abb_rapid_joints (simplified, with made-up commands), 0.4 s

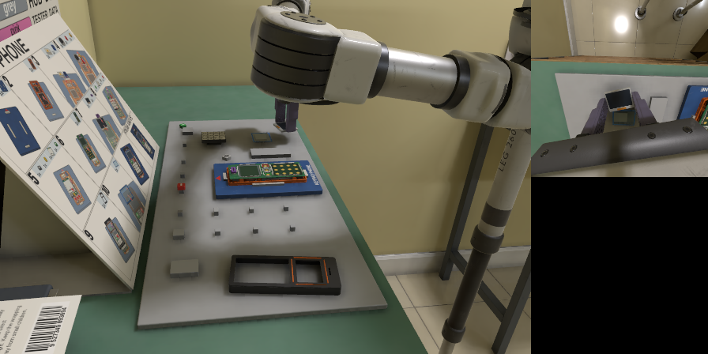R joints -9 99 86 114 80 90 59, 532 -337 47, 0 0 -100, -26 97 0, 43. Torso joints 527. Camera 702 520 381, -13 -87 -47, -99 14 3
MoveAbsJ [-8.8,98.9,86.2,114.2,80.2,89.7,59.5], v10, fine, tool0;
g_MoveTo 43.3;
Set_torso [527.5];

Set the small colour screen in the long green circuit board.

MoveAbsJ [-16.1,101.9,84.6,116.6,77.0,89.3,28.9], v150, fine, tool0;
g_MoveTo 40.4;
